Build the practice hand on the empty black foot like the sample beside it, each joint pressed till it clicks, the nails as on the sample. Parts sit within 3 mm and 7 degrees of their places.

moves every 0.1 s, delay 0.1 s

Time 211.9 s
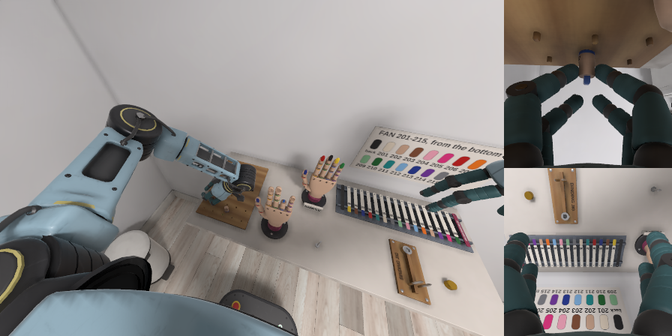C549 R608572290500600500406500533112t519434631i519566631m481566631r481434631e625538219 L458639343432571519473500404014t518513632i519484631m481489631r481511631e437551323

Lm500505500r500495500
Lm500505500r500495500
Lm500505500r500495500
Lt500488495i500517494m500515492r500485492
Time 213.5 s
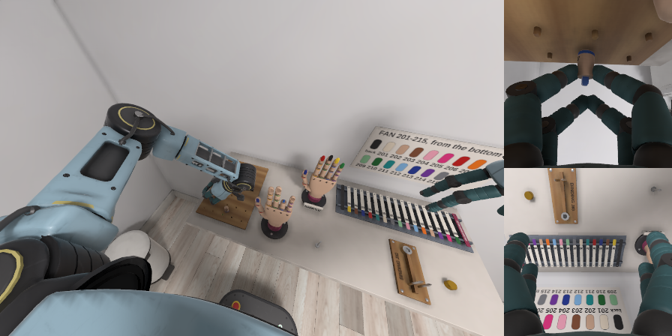C549 R608572290500600500406500533112t519434631i519566631m481566631r481434631e625538219 L458636343432571518474500403008t518510629i519485630m481496630r481504630e437549322

L513442493500473500500
L518436490500466500500
L523436488499461501500e513479500
L526437487499458501500e518474499
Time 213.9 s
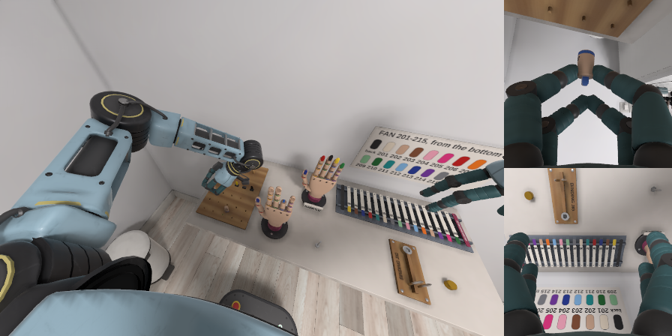C549 R608571290500600500406500533112t519434631i519566631m481566631r481434631e625538219 L464614339430571490515500401008t518510629i519485630m481496630r481504630e437542322

L528441486499456501500e521471498
L529444486499455501500e517475497
L529447486499454501500e513480497
L528450486499454501500e508481496
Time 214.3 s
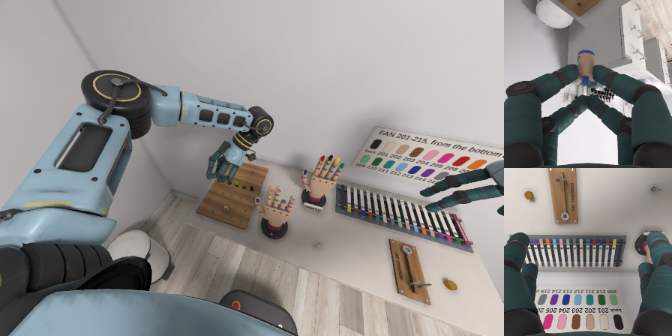C549 R608571290500600500406500533112t519434631i519566631m481566631r481434631e625538219 L474595334444570456561500421008t518510629i519485630m481496630r481504630e442533321

L528452486499454501500e504482496
L529454486499454501500t500467476i500548455m500543453e498483495
L530456486499454501500e493485495
L531457486499454501500
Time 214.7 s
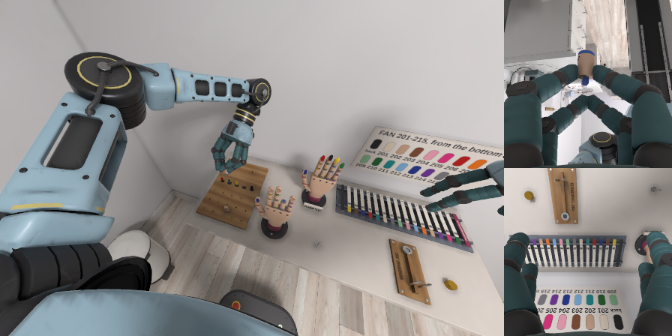C549 R608571290500600500406500533112t519434631i519566631m481566631r481434631e625538219 L485580329472570434592500461008t518510629i519485630m481496630r481504630e441527319

L533459486499455501500
L534460485499455501500
L535461484499454501500
L538463483499454501500
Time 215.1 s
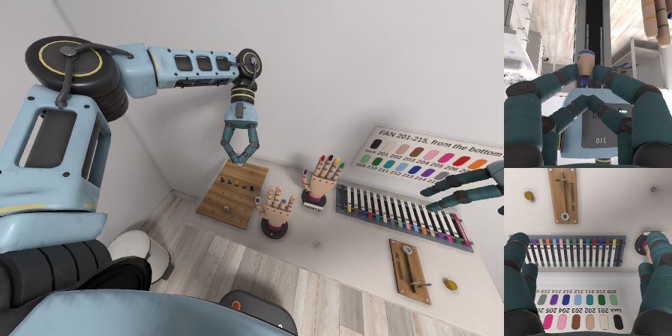C549 R608571290500600500406500533112t519434631i519566631m481566631r481434631e625538219 L496569324503570428600501505008t518510629i519485630m481496630r481504630e434522316

L541467481498454500500
L545474480498454500500
L548489479499454500500
L549506479499454501500
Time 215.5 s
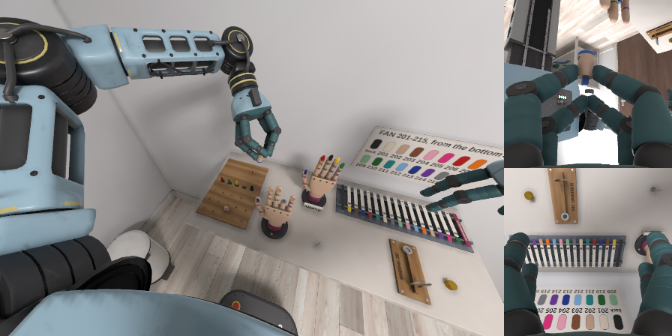C549 R608571290500600500406500533112t519434631i519566631m481566631r481434631e625538219 L514560318541570441581503559008t518510629i519485630m481496630r481504630e426517312

L542529482499454501500
L533548486499455500500
L521560491500458500500
L512563494500463500500
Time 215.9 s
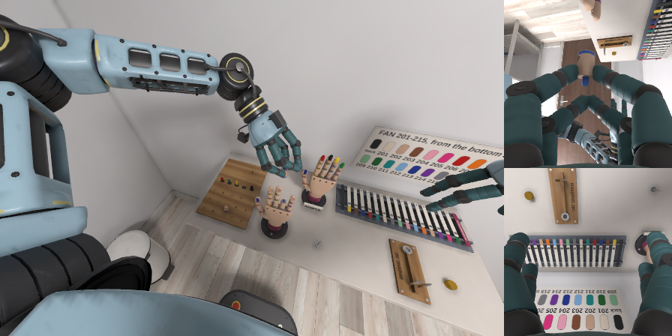C549 R608571290500600500406500533112t519434631i519566631m481566631r481434631e625538219 L525573314561570463548504588008t518510629i519485630m481496630r481504630e421515309

L505557497500471500500
L502547498500479500500
L500530499501488500500
L499515499501494500500
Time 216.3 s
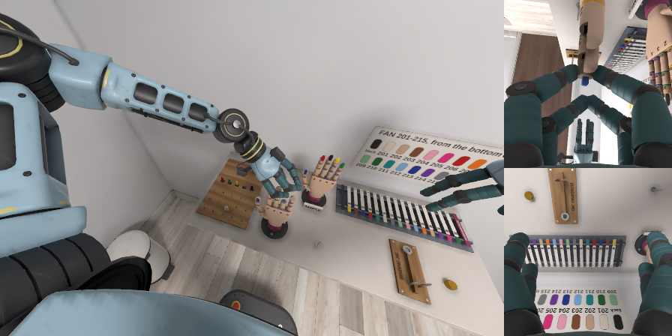C549 R608571290500600500406500533112t519434631i519566631m481566631r481434631e625538219 L527590314569570481522504597008t518510629i519485630m481496630r481504630e423515310

L498505499t500467477i500548454
hold
hold
hold
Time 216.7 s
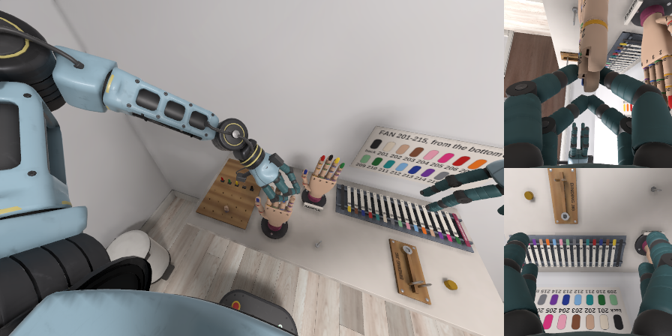C549 R608571290500600500406500533112t519434631i519566631m481566631r481434631e625538219 L526591314569570483521504598008t518510629i519485630m481496630r481504630e423515310

L499502499500499500500
L499505499
L499506499
L499506499
L499506500
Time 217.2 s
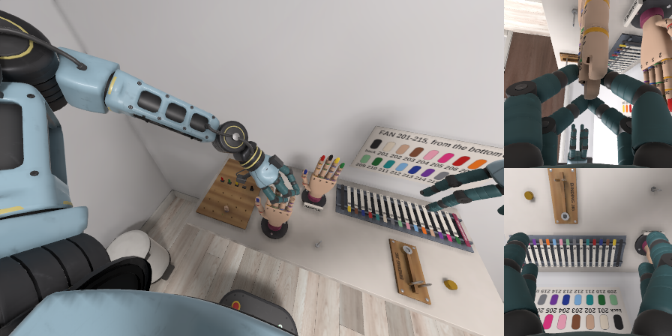C549 R608571290500600500406500533112t519434631i519566631m481566631r481434631e625538219 L526593314569570483520504598008t518510629i519485630m481496630r481504630e424515310

L499507500
L500508499
L500509499
L500511499
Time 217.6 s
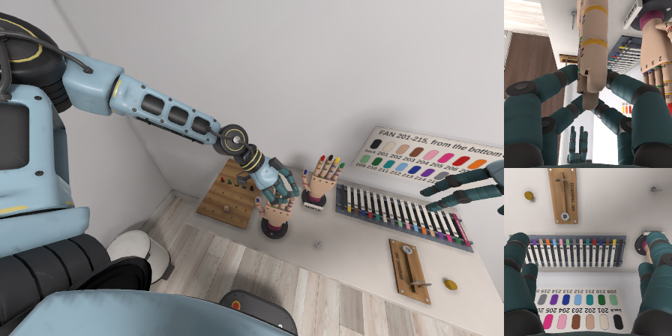C549 R608571290500600500406500533112t519434631i519566631m481566631r481434631e625538219 L527595314569570483520504598008t518510629i519485630m481496630r481504630e424516311

L500512499
L500510499
Lt501466475i500548457
hold
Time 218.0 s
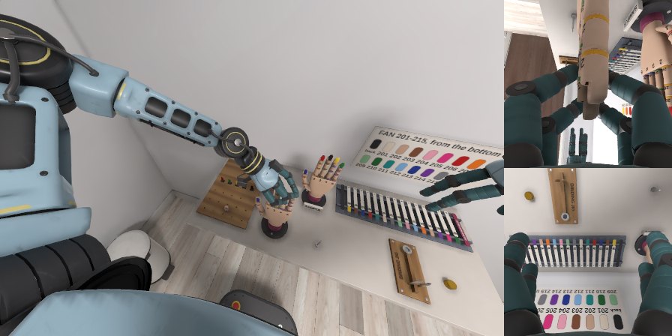C549 R608571291500600500406500533112t519434631i519566631m481566631r481434631e626538220 L527596315569570484520503598008t517510629i519485630m481496630r481504630e425517312

L500508500500500500500
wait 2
L499505499
L499502499
L499500500
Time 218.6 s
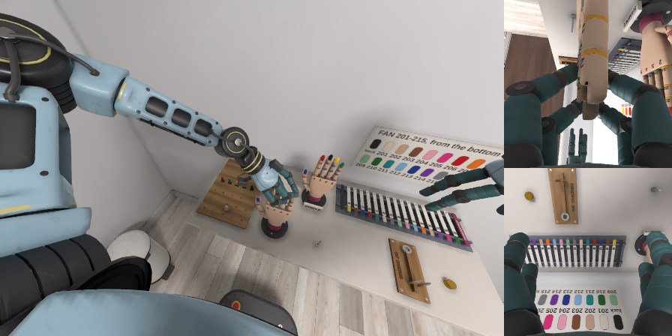C549 R608571291500600500406500533112t519434631i519566631m481566631r481434631e626538220 L527596315569571484519504598008t518510629i519485630m481496630r481504630e425516312

L499499500500500499500t501473483i500541471m500537468r500463468
L499499499t500490496i500516494m500515492r500485492
Lt500501500i500499500m500499500r500501500
Lt499503500i500497500m500497500r500503500
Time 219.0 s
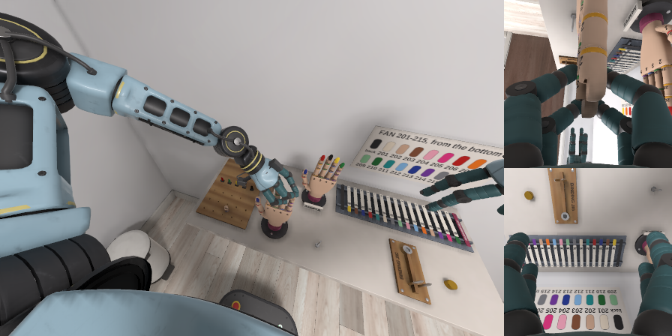C549 R608571290500600500406500533112t519434631i519566631m481566631r481434631e625538219 L527596314569570484520504598011t518511630i519484631m481494630r481506630e425516311

Lt500505500i500496500m500495500r500505500
Lt500508500i500493500m500489500r500511500
Lt501507501r500511500
Lt501503501i500499500m500492500
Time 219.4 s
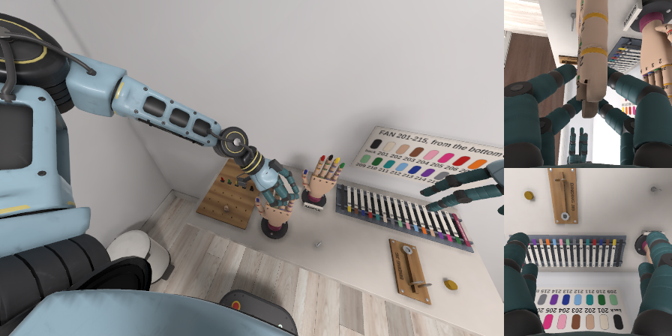C549 R608571290500600500406500533112t519434631i519566631m481566631r481434631e625538219 L527596314570570484519503598023t518517630i519478631m481487631r481513631e424516311

L498498499i500503500
L498493499
L499484500
L498466500500501500500
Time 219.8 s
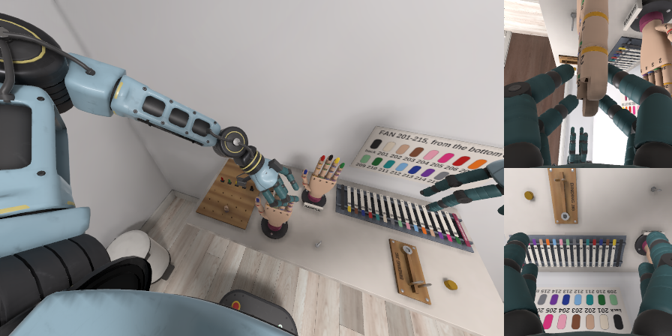C549 R608571290500600500406500533112t519434631i519566631m481566631r481434631e625538219 L526595314570570484519503598023t519519631i519480631m481482630r481519631e424515310

L496449502500501501500t500496500i500504500m500504500r500496500
L492437506501502502500e481484480
L485435511501502503500i500504500e476495483
L473447522501503504500t500496499i500506499m500505499r500495499e469513491
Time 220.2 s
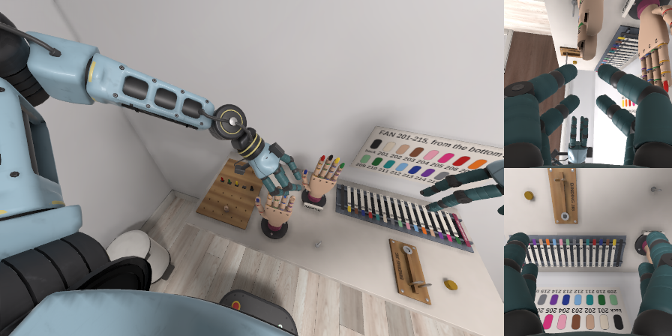C549 R608571290500600500406500533112t519434631i519566631m481566631r481434631e625538219 L525579316568571483521503598016t519516631i519483631m481484630r481516631e418510304

L461464532501503504500t500487495i500520492m500519492r500481492e467528498
L453489540502503505500t500496499i500506498m500506498r500494498e468539503
L450511543502503505500t500504502i500496502m500495502r500504502e473540504
L451528542502503506500
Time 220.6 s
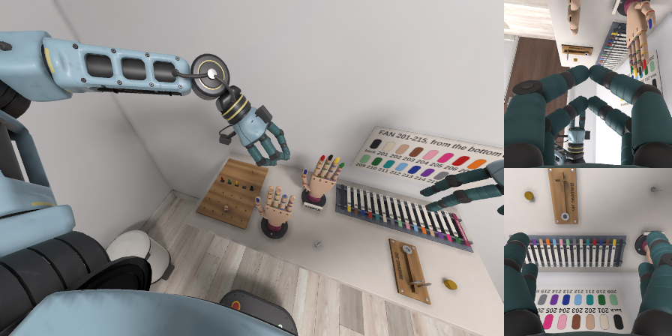C549 R608571290500600500406500533112t519434631i519566631m481566631r481434631e626538219 L511568328564575482524502597002t519510630i519492628m481492628r481508629e407521304

L453538539502503506500
L456544536502503506500r500503501e490528504
L458548535503503506500
L460551534503503506500
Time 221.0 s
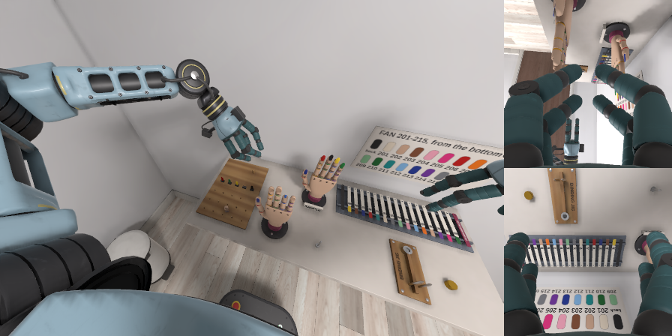C549 R608571290500600500406500533112t519434631i519566631m481566631r481434631e625538219 L496582340559579481528502596013t519515631i519486631m481485631r481514631e403530305

L461553533503502506500e499523506
L462555531503502506500e501523507
L463556530503502505500
L464556529503503505500
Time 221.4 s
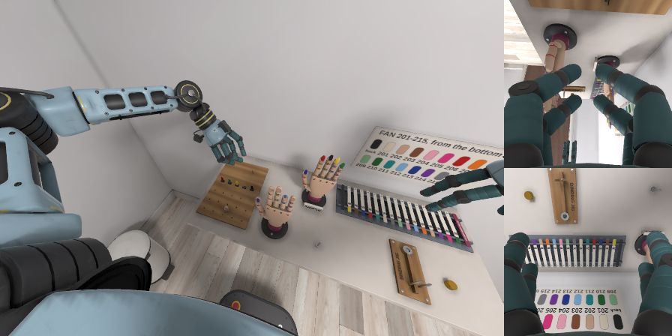C549 R608571290500600500406500533112t519434631i519566631m481566631r481434631e626538219 L484599351553583482530501595013t519515631i519486631m481485631r481514631e403538307

L465557528503503505500
L467557527
L470556525502501504500
L475549520502501503500
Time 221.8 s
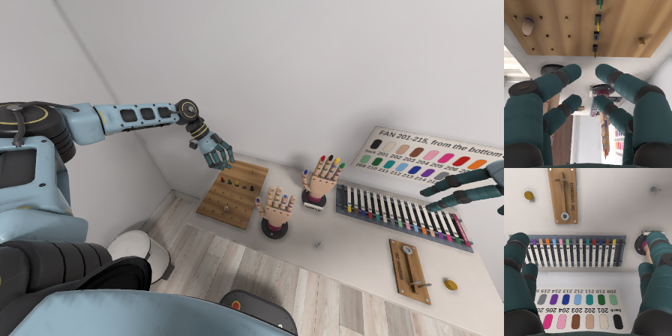C549 R608571290500600500406500533112t519434631i519566631m481566631r481434631e626538219 L474616360550585482533501594013t519515631i519486631m481485631r481514631e407544310

L481540515502501503500
L488526508
hold
hold
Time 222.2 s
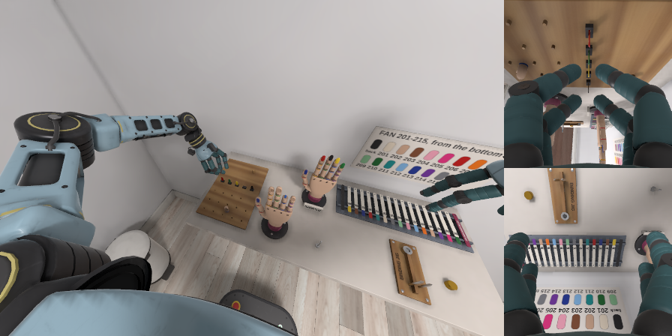C549 R608571290500600500406500533112t519434631i519566631m481566631r481434631e626538219 L468628365547586482534500594013t519515631i519486631m481485631r481514631e410549312

L500501499
L500500499
hold
L501503499
L503510498
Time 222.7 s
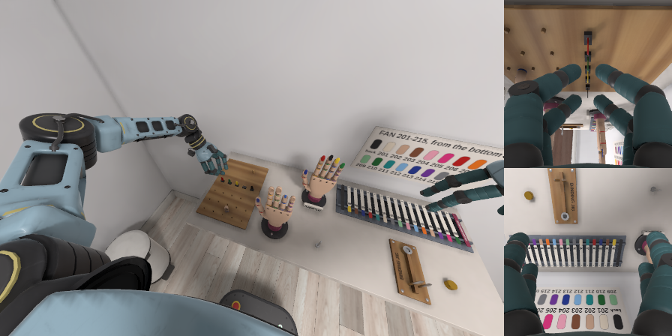C549 R608571290500600500406500533112t519434631i519566631m481566631r481434631e626538219 L468629365547587483534500594013t519515631i519486631m481485631r481514631e410549313

L505516497
L506520497
L506518497
L504516497
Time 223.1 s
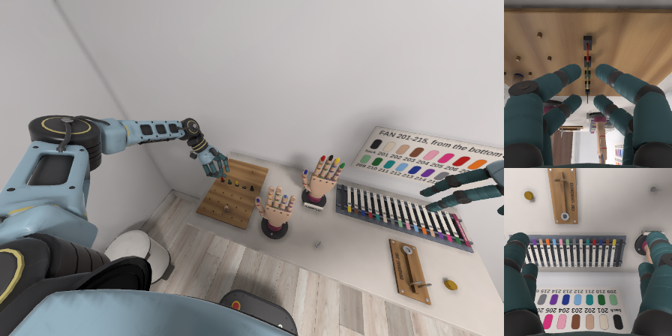C549 R608571290500600500406500533112t519434631i519566631m481566631r481434631e626538219 L470635364547586483534500594013t519515631i519486631m481485631r481514631e412552314

L503510497e507501504
L501506498e505501503
hold
hold
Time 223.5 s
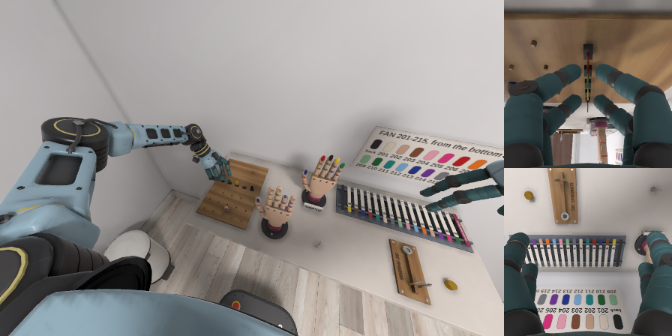C549 R608571290500600500406500533112t519434631i519566631m481566631r481434631e626538219 L471638364547587483534500594013t519515631i519486631m481485631r481514631e413552314

Lt500494500i500505500m500504500r500495500
hold
Lt500494500i500505500m500505500
L500499499t500494500i500505500m500505500r500495500
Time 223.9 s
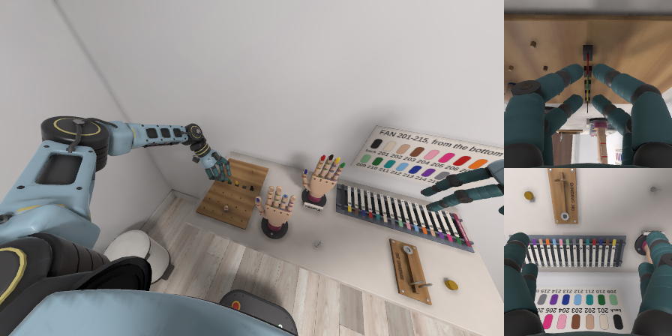C549 R608571290500600500406500533112t519434631i519566631m481566631r481434631e626538219 L471637364547587483534500594003t519509631i519490631m481489631r481510631e413552314

Lt500495500i500505500m500505500r500495500
Lt500498500i500503500m500505500r500495500
Lt500497499i500503499m500501500r500499500
Lt500494497i500509496m500506497r500494497
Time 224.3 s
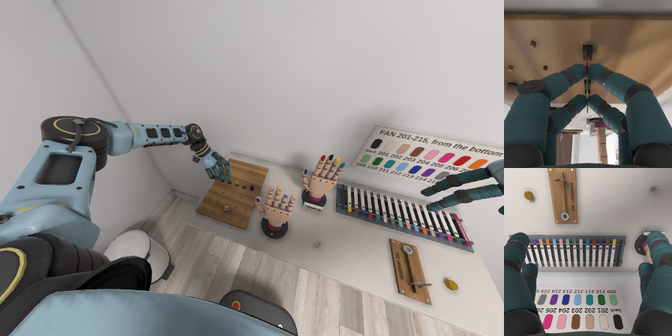C549 R608571290500600500406500533112t519434631i519566631m481566631r481434631e626538219 L471637364547587483534500594000t519507632i519491632m481493631r481507631e413552314

Lt500490495i500515493m500512494r500488494
Lt500488494i500518491m500515492r500485492
hold
hold
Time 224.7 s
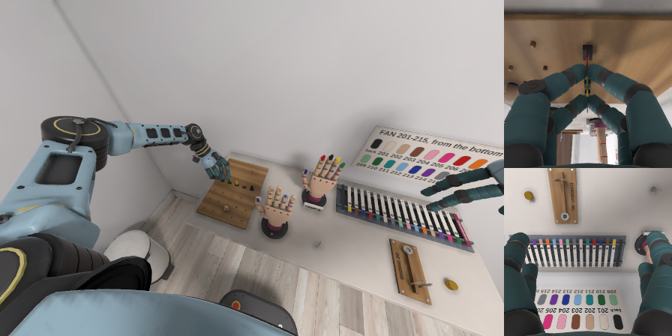C549 R608571290500600500406500533112t519434631i519566631m481566631r481434631e626538219 L471637364547587483534500594000t519505631i519492631m481494630r481505630e413552314

hold
hold
L500499499
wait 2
L500493499
L502486497
L510472489
L520461478
L529452469
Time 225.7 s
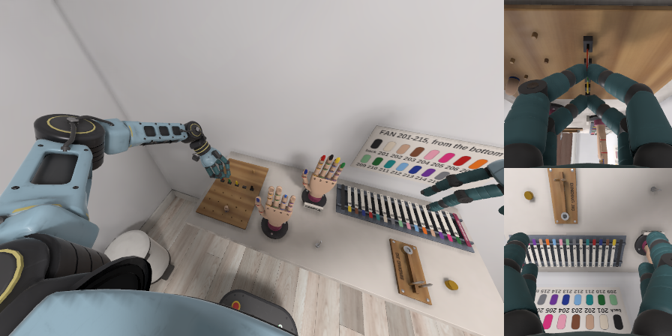C549 R608571290500600500406500533112t519434631i519566631m481566631r481434631e626538219 L474630361547587483534500594000t519505631i519492631m481494630r481505630e410548313

L533449463500500500500e485480489
L535449461
L536449460
L537450459
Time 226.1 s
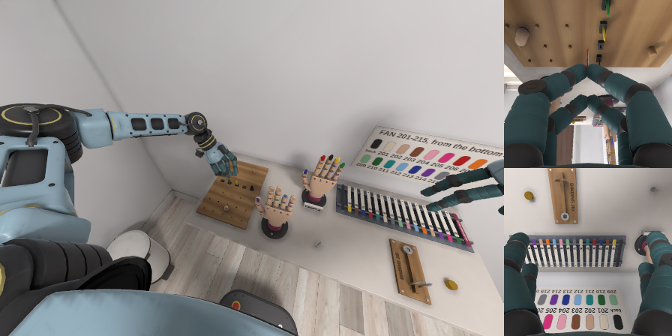C549 R608571290500600500406500533112t519434631i519566631m481566631r481434631e626538219 L484616351547587484533499594000t519505631i519492631m481494630r481505630e406541309

L538450459
L538451458
L538452458
L539452458500500499500
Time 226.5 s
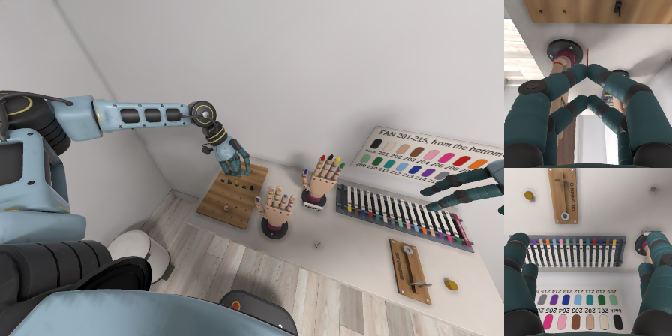C549 R608571290500600500406500533112t519434631i519566631m481566631r481434631e626538219 L496599338547587484533499594000t519505631i519492631m481494630r481505630e406535308

L539454457
L539456457e520472504
L538461458
L532475464
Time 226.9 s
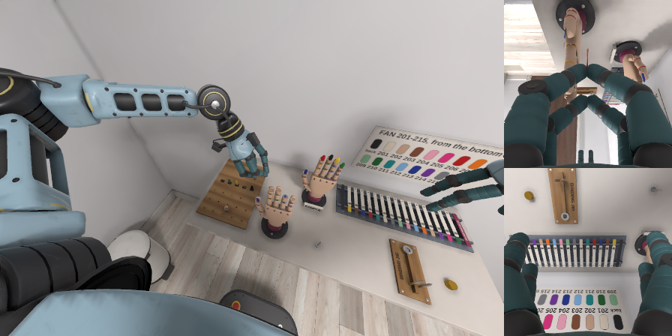C549 R608571290500600500406500533112t519434631i519566631m481566631r481434631e625538219 L511583323547587485533499594000t519505631i519492631m481494630r481505630e412526309

L525489472
L514498483
L506500492
Li500518491
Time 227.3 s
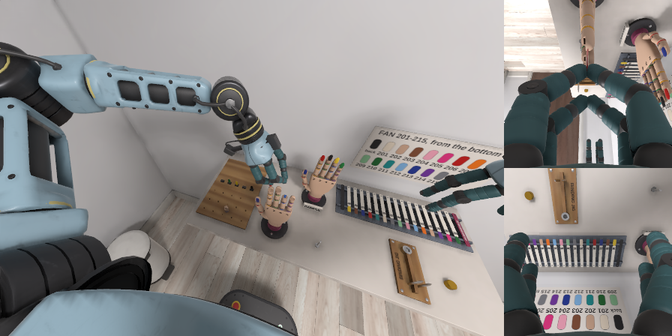C549 R608572290500600500406500533112t519434631i519566631m481566631r481434631e625538219 L517580316547587484533499594000t519505631i519492631m481494630r481505630e416522311

hold
hold
hold
L499502499499499500500
L498504499498498501500
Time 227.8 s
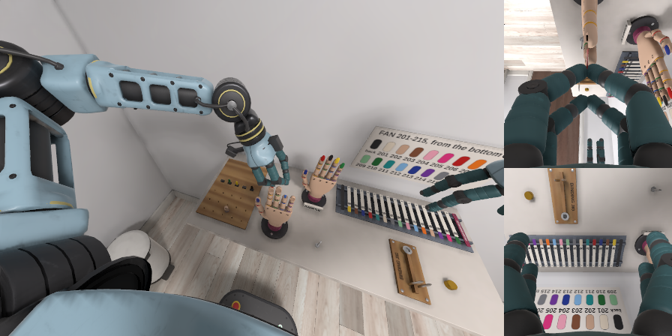C549 R608571290500600500406500533112t519434631i519566631m481566631r481434631e625538219 L518580315547587484533499594000t519505631i519493631m481494630r481505630e417523311

L498507499
L498508500
L499509500
L499508500
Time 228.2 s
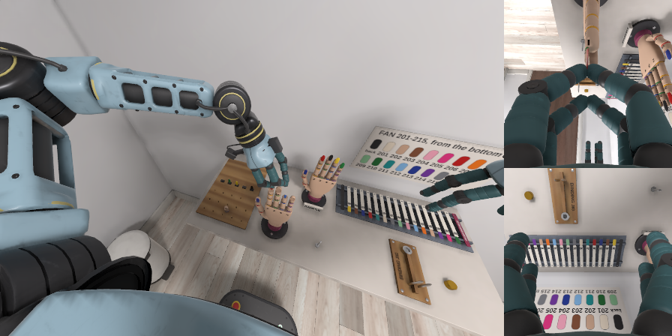C549 R608571290500600500406500533112t519434631i519566631m481566631r481434631e625538219 L517583316547587483532501595000t519505631i519493631m481494630r481505630e417523311

L499507500
L499506499
hold
hold
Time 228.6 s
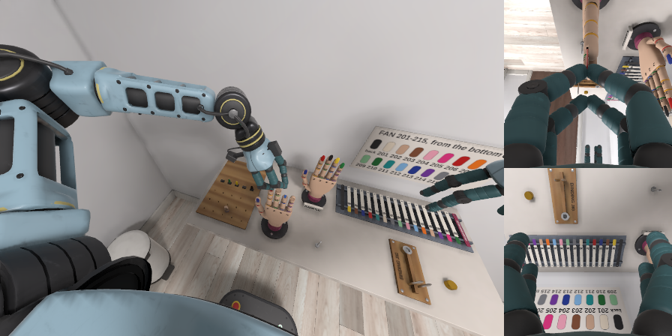C549 R608571290500600500406500533112t519434631i519566631m481566631r481434631e625538219 L517585316547587483532501595000t519505631i519493631m481494630r481505630e417524312

hold
hold
L499501499
L499502499500501500500t500492497i500514493m500511495r500489495
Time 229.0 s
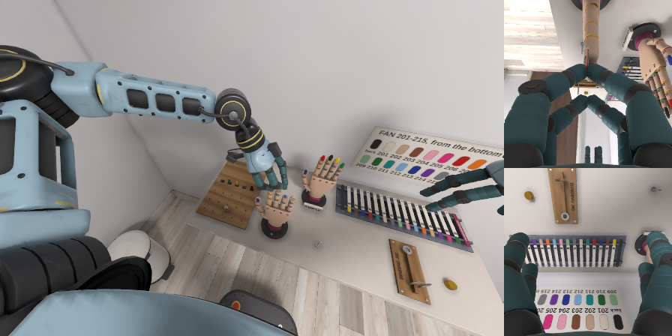C549 R608571290500600500406500533112t519434631i519566631m481566631r481434631e625538219 L517585316547587483532501595000t519505631i519493631m481494630r481505630e417524312

Lt500497499i500505498m500504498r500496498
Lt500501500i500499500m500499500r500501500
Lt500503500i500497500m500497500r500503500
Lt500505500i500495500m500495500r500505500
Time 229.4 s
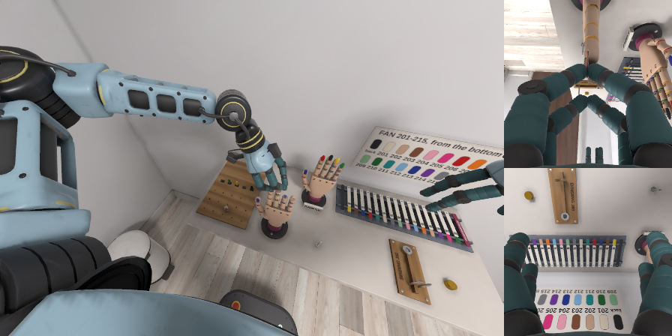C549 R608571290500600500406500533112t519434631i519566631m481566631r481434631e625538219 L517586316547587483533501595001t519507632i519491632m481492631r481507631e417524312

Lt500508499i500493499m500495500r500506500
Lt500506499i500496499
Lm500497500r500504500
L499498499
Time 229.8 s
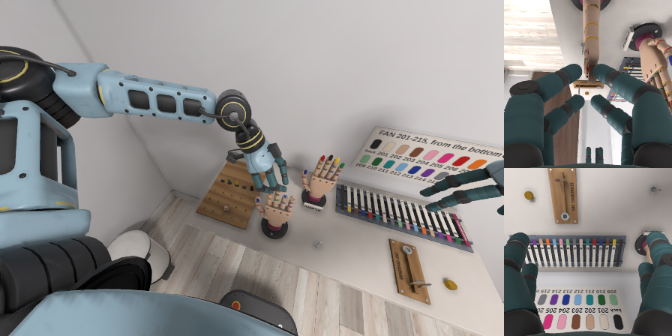C549 R608571290500600500406500533112t519434631i519566631m481566631r481434631e625538219 L517586316547587483533501595012t519514631i519486631m481487631r481513631e417524312

L499492499
L497486501t500499500
L486490513
L474500527t500500501m500499500r500501500
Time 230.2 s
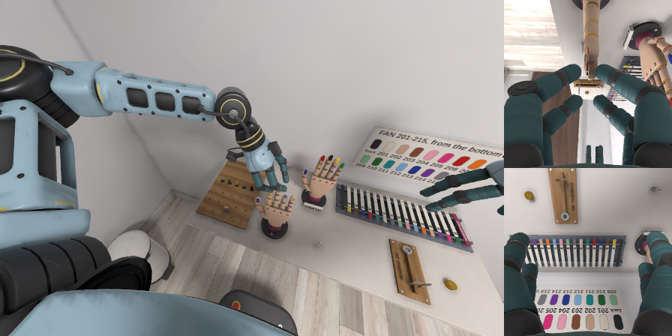C549 R608571290500600500406500533112t519434631i519566631m481566631r481434631e625538219 L517583316547587483533501595012t519514631i519486631m481486631r481514631e416524311

L465515537
L461525540
L461532540e483521496
L462535540501500500500e486518496
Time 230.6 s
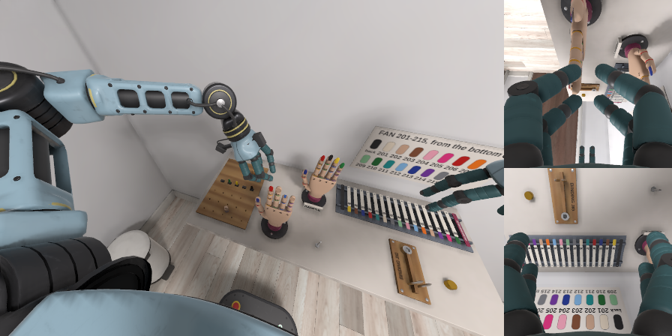C549 R608571290500600500406500533112t519434631i519566631m481566631r481434631e626538219 L506588328547586482533501594013t519515632i519486631m481486631r481515631e409531309

L463536539
L464538538
L464539538
L465540537
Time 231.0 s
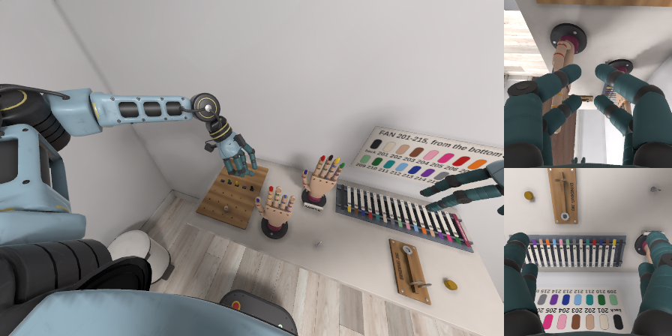C549 R608571290500600500406500533112t519434631i519566631m481566631r481434631e626538219 L493602343547586482533501594013t519515632i519486631m481486631r481515631e406537309

L466541537501500500500
L467543535
L470543533
L473543530
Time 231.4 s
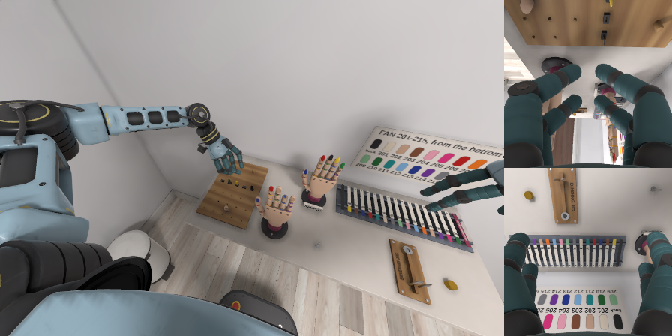C549 R608571290500600500406500533112t519434631i519566631m481566631r481434631e626538219 L483614354548586482533501594013t519515632i519486631m481486631r481515631e407544310

L481539523
L488533516
L494522508
hold
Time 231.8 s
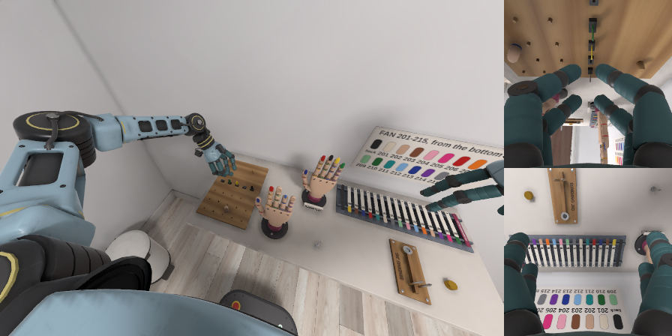C549 R608571290500600500406500533112t519434631i519566631m481566631r481434631e626538219 L477627361548586482533501594013t519515632i519486631m481486631r481515631e411549313

hold
hold
hold
hold
L503506499501501500500
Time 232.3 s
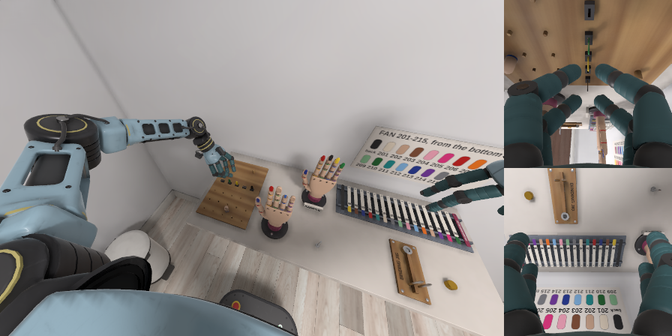C549 R608571290500600500406500533112t519434631i519566631m481566631r481434631e626538219 L476629362547586483533500594013t519515632i519486631m481486631r481515631e411550313

L505513498
L506518497e510506506
L506519497e511505506
L505517497e510504505
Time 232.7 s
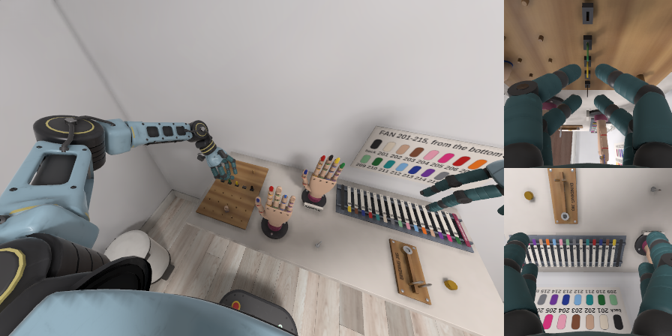C549 R608571290500600500406500533112t519434631i519566631m481566631r481434631e626538219 L478635361547587483534500594013t519515632i519486631m481486631r481515631e413551314

L503513498e507505503
L502508498e504506502
Le502505501
hold
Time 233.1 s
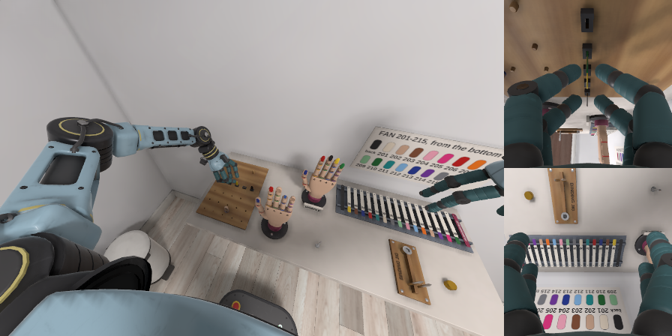C549 R608571290500600500406500533112t519434631i519566631m481566631r481434631e626538219 L479637361547587483534500594013t519515632i519486631m481486631r481515631e415553315

Lt500494499i500504500m500504500r500496500
hold
Lt500494499i500504500r500496500
Lt500496500i500504500m500504500r500496500
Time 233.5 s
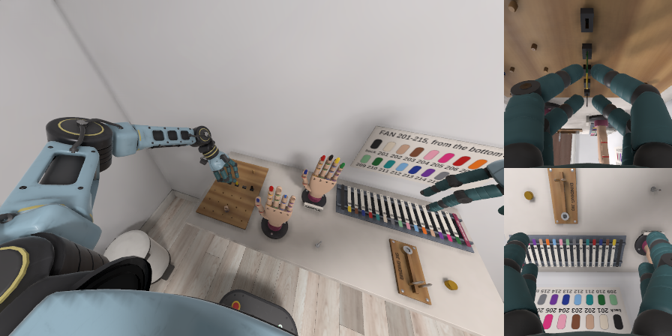C549 R608571290500600500406500533112t519434631i519566631m481566631r481434631e626538219 L479637361547587483534500594004t519509631i519489631m481489631r481511631e414553315

Lt500496500i500504500m500504500r500496500
Lt500496500i500504500m500504500r500496500
Lt500501500i500499500m500504500r500496500
Lt500499500i500501500m500501500r500499500
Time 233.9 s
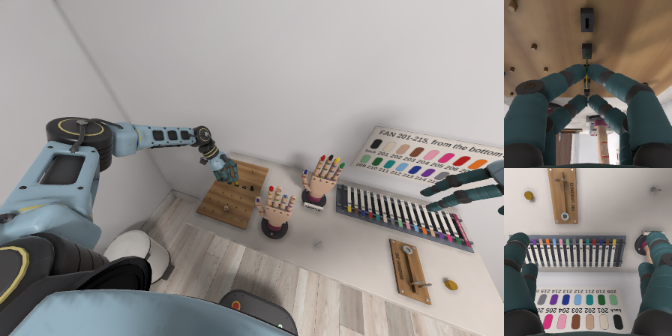C549 R608571290500600500406500533112t519434631i519566631m481566631r481434631e626538219 L479637361547587483534500594000t519506631i519491631m481493631r481507631e414553315

Lt500495498i500508497m500505498r500494498
Lt500491496i500514494m500511494r500489494
Lt500490495i500517492m500515492r500485492
hold
